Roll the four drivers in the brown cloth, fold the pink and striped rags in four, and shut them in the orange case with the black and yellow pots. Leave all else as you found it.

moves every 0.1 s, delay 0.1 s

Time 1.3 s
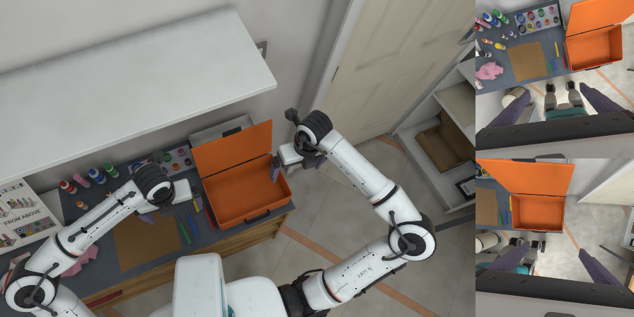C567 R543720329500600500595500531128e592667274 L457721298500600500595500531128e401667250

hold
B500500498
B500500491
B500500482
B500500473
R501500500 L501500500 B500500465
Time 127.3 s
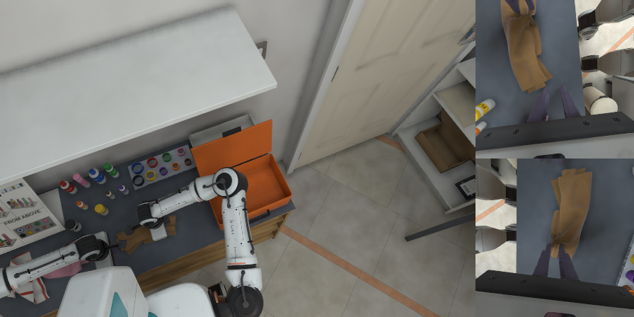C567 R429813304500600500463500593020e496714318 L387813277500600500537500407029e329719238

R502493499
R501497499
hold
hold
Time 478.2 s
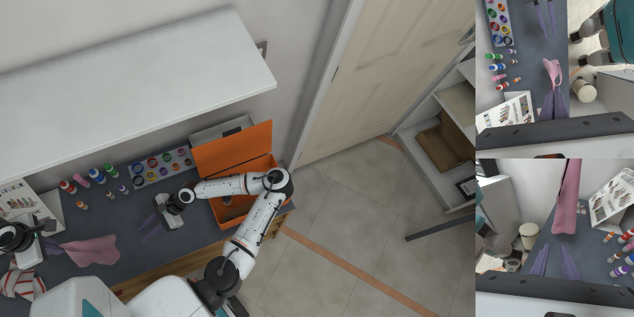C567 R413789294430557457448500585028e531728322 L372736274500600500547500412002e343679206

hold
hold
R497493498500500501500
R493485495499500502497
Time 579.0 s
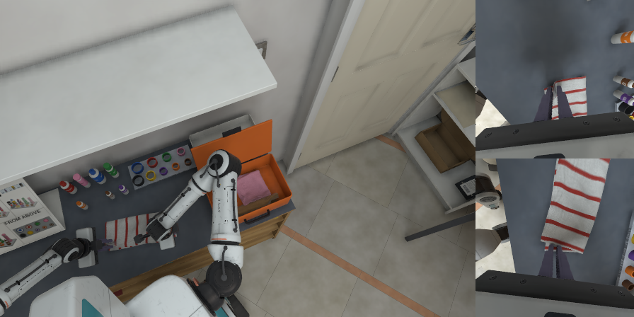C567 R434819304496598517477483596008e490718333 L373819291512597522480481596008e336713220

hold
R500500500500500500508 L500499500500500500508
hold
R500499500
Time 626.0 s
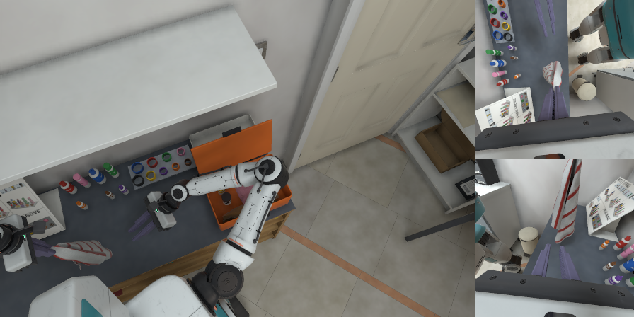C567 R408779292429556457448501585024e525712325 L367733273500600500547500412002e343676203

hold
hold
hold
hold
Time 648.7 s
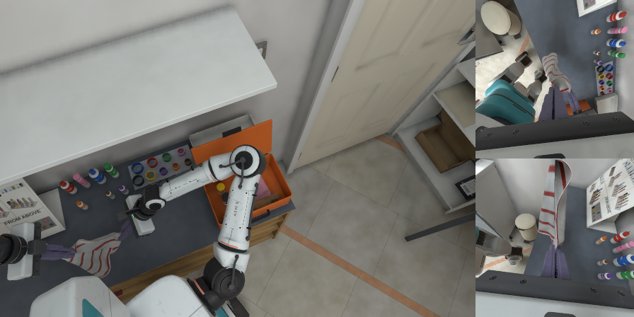C567 R401772290443576470454500589002e508694326 L380736272526596508479498598002e344671194

R519486505505502487500e503493496 L501504502501499494500e489513499
R519485504505502488500 L501505503501499494500e488515500
R519485503505502488500 L501506503501498494500e489515500
R519484502505502487500 L502505503501498494500
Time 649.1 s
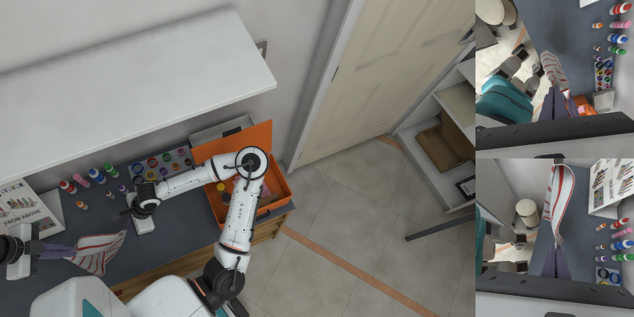C567 R410766292456587479457501590002e511690324 L381738273535593511477497597002e340676193

R519484501505503487500 L501506503502499494500
R518483500505503488500 L501506503502499494500
R518483499505502488500 L501507502501499494500
R518482499505502488500 L501507502501499494500
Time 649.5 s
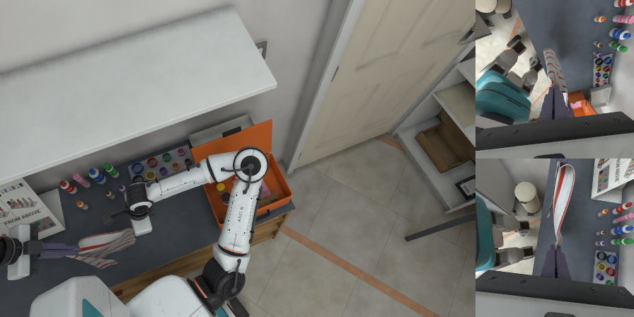C567 R418759293472595487461501592002e509682320 L381740274543589514475497597002e336681192

R517481498505502488500 L501507503501499494500
R516481497505502487500 L502507503501499494500
R515481496504502488500e487479486 L501508503501498494500
R512485496503502491500 L501507502501498496500
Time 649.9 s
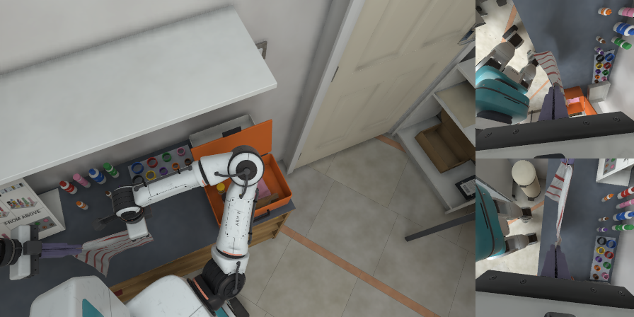C567 R426750292490599496464500593002e504674315 L382743276551585515474498596002e333686191

R508489497503502493500 L501504501501499497500
R504494499 Le496507499
L499501500
hold
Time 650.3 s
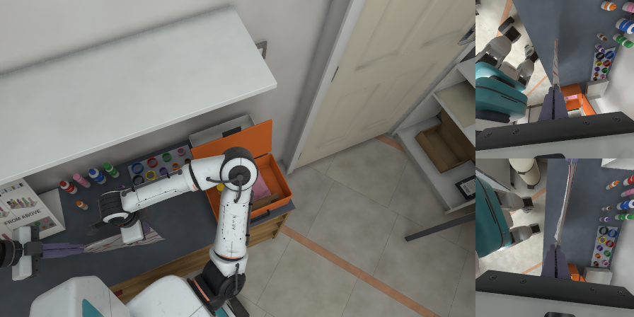C567 R429745291500600500467500594002e501668311 L383745276555582518472498596002e331689191

R501501500
hold
hold
hold
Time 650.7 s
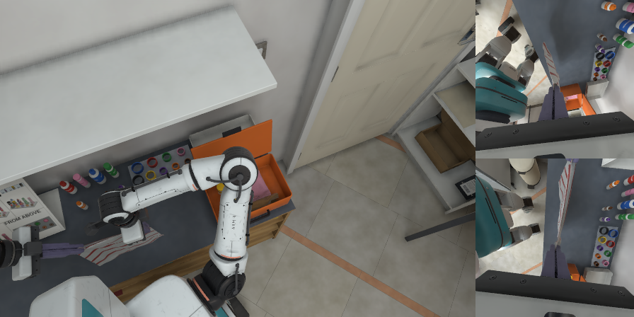C567 R429746291500600500467500594002e501668311 L383745276555582518472498596002e331690191

hold
hold
hold
hold
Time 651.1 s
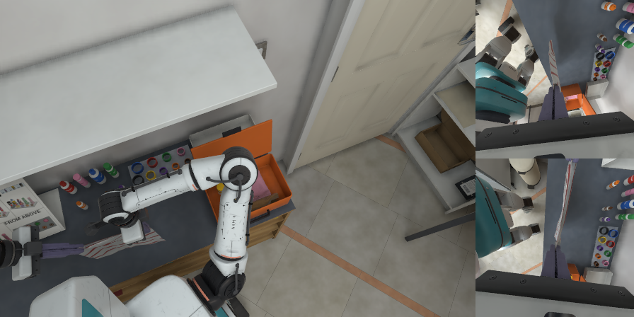C567 R429746291500600500467500594002e501668312 L382745276555582518472498596002e331690191

hold
hold
hold
hold
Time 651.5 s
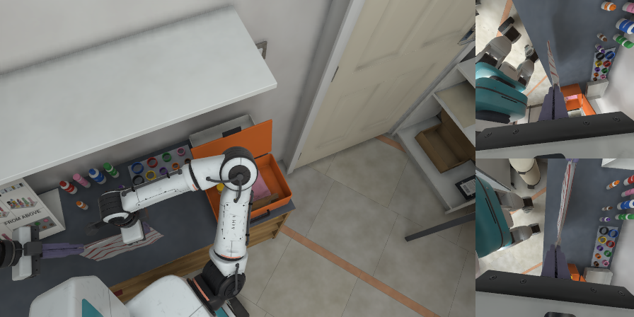C567 R429746291500600500467500594002e501668312 L382745276555582518472498596002e331690191

hold
hold
hold
hold
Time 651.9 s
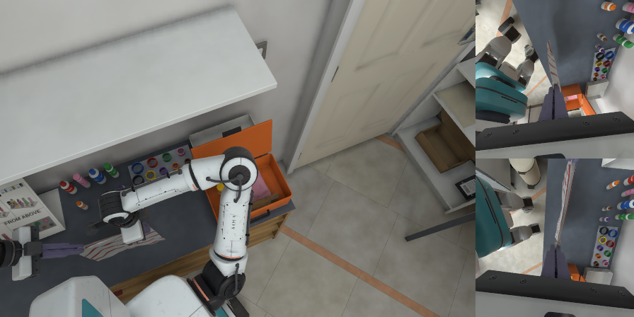C567 R429746291500600500467500594002e501668312 L382745276555582518472498596002e331690191

hold
hold
hold
hold
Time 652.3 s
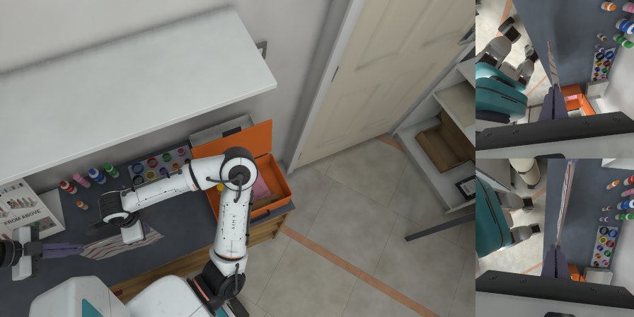C567 R429746291500600500467500594002e501668312 L382745276555582518472498596002e331690191

hold
hold
hold
R502503496 L501503496
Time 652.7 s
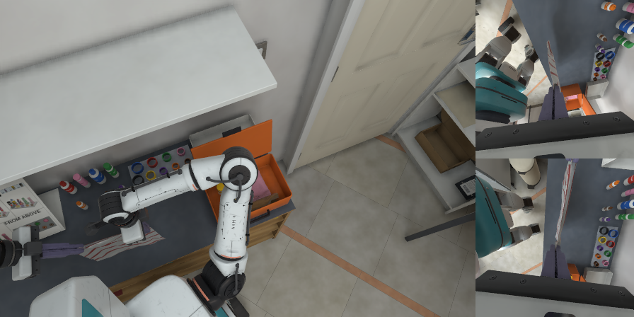C567 R429746291500600500467500594002e501668312 L382745276555582518472498596002e331690191

R503507491 L503507491
R504511487500501500500 L504512487
R504514486 L504515486
R504516487499501500500 L504516487
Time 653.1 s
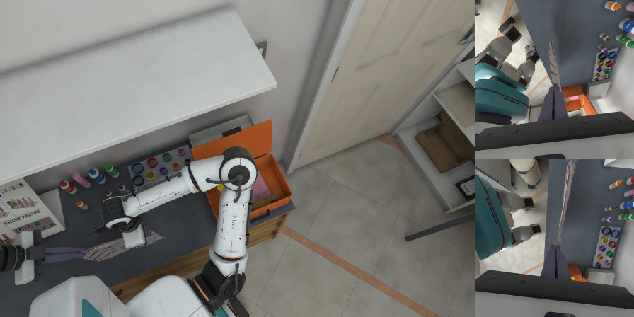C567 R430748288500600500467500594002e500668311 L384748273555582518472498596002e330691188

R503517490499502500500 L502517489
R502517493500502500500 L502517493
R501517496e495499499 L501518496
R501519499e495500501 L500519498e499504501
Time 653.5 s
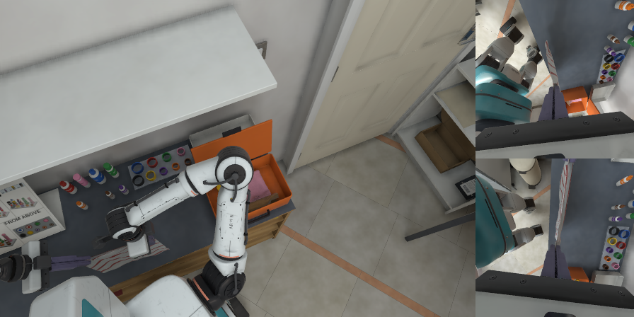C567 R432756283500600500469500595002e498668312 L385756268555582518472498596002e328694184

R501520501 L500520500
R500520501 L499520502
R499518502 L499519503
R498515506 L498516505
